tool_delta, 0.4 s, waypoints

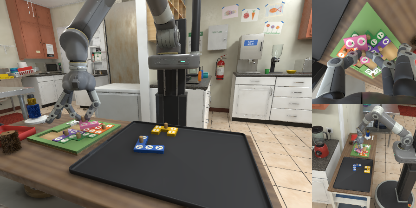R -296 195 592, -5 100 -1, -96 -5 -26, 8, tips 0 -18 175, 30 106 172, 0 14 178, -30 96 175. Base. Camera 292, -1 25 97, 100 3 0

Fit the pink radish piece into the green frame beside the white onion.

R410527505501504437492t500518492i500502498m500473486r500498501 B500500500
